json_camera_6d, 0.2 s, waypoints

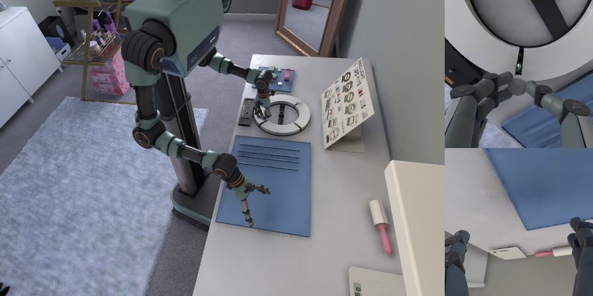R 139 227 1077, 55 70 45, 46 -71 54, 126, tips 0 -75 146, 12 74 147, -12 74 147. L 211 -168 1469, 8 63 78, 61 58 -54, 15, tips 0 17 145, 12 -15 146, -12 -15 146. Base. Camera 1121, -8 -63 -77
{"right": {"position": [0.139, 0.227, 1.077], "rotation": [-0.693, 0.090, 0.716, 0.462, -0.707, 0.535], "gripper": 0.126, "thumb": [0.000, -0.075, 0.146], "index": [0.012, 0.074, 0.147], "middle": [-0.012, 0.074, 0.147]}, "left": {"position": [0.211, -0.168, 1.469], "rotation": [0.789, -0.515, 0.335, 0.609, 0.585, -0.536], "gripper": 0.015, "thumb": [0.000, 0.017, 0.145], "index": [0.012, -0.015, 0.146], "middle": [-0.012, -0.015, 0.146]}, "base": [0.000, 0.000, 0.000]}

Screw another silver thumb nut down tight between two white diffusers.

{"right": {"position": [0.140, 0.227, 1.077], "rotation": [-0.692, 0.090, 0.716, 0.462, -0.707, 0.536], "gripper": 0.126, "thumb": [0.000, -0.075, 0.146], "index": [0.012, 0.074, 0.147], "middle": [-0.012, 0.074, 0.147]}, "left": {"position": [0.223, -0.167, 1.482], "rotation": [0.789, -0.516, 0.334, 0.610, 0.591, -0.528], "gripper": 0.000, "thumb": [0.000, 0.007, 0.140], "index": [0.012, -0.007, 0.143], "middle": [-0.012, -0.007, 0.143]}, "base": [0.000, 0.000, 0.000]}
